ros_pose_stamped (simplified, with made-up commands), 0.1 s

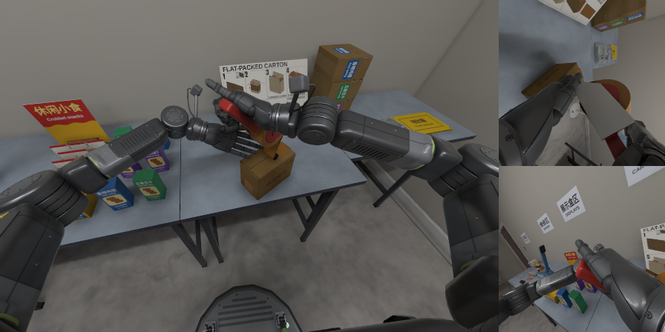R 435 39 1137, -15 92 -37, 92 27 27, 0, tips 65 96 80, 21 40 80, 5 39 75, -12 38 70, -29 46 70. L 489 -66 1030, -56 -83 8, -56 44 70, 30, tips 55 -104 74, 27 -143 97, 4 -154 102, -18 -146 93, -40 -123 86. Base. Head -6 46. Camera 93 -9 1373, 66 -7 -75, -11 -99 0
right_pose: {position: {x: 0.4349, y: 0.0391, z: 1.1368}, orientation: {x: -0.436, y: -0.705, z: -0.421, w: 0.368}}
right_gripper: {position: 0.0000}
right_thumb: {thumb_x: 0.0650, thumb_y: 0.0960, thumb_z: 0.0797}
right_index: {index_x: 0.0214, index_y: 0.0403, index_z: 0.0797}
right_middle: {middle_x: 0.0047, middle_y: 0.0389, middle_z: 0.0746}
right_ring: {ring_x: -0.0119, ring_y: 0.0380, ring_z: 0.0698}
right_little: {little_x: -0.0291, little_y: 0.0463, little_z: 0.0695}
left_pose: {position: {x: 0.4891, y: -0.0656, z: 1.0297}, orientation: {x: 0.523, y: -0.433, z: 0.073, w: 0.730}}
left_gripper: {position: 0.0296}
left_thumb: {thumb_x: 0.0552, thumb_y: -0.1040, thumb_z: 0.0743}
left_index: {index_x: 0.0268, index_y: -0.1434, index_z: 0.0970}
left_middle: {middle_x: 0.0043, middle_y: -0.1538, middle_z: 0.1021}
left_ring: {ring_x: -0.0178, ring_y: -0.1456, ring_z: 0.0929}
left_little: {little_x: -0.0397, little_y: -0.1229, little_z: 0.0855}
base: {forward: 0.0000, left: 0.0000, turn_left: 0.000}
head: {pan: -0.106, tilt: 0.801}

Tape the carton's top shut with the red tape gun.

right_pose: {position: {x: 0.4219, y: 0.0591, z: 1.1278}, orientation: {x: -0.435, y: -0.705, z: -0.422, w: 0.368}}
right_thumb: {thumb_x: 0.0651, thumb_y: 0.0953, thumb_z: 0.0796}
right_index: {index_x: 0.0216, index_y: 0.0399, index_z: 0.0757}
right_middle: {middle_x: 0.0049, middle_y: 0.0391, middle_z: 0.0698}
right_ring: {ring_x: -0.0119, ring_y: 0.0383, ring_z: 0.0671}
right_little: {little_x: -0.0292, little_y: 0.0464, little_z: 0.0695}
left_pose: {position: {x: 0.4888, y: -0.0635, z: 1.0207}, orientation: {x: 0.531, y: -0.424, z: 0.064, w: 0.731}}
left_gripper: {position: 0.0292}
left_thumb: {thumb_x: 0.0559, thumb_y: -0.1043, thumb_z: 0.0739}
left_index: {index_x: 0.0270, index_y: -0.1430, index_z: 0.0971}
left_middle: {middle_x: 0.0042, middle_y: -0.1536, middle_z: 0.1023}
left_ring: {ring_x: -0.0218, ring_y: -0.1505, ring_z: 0.0874}
left_little: {little_x: -0.0487, little_y: -0.1269, little_z: 0.0751}
base: {forward: 0.0001, left: 0.0000, turn_left: 0.000}
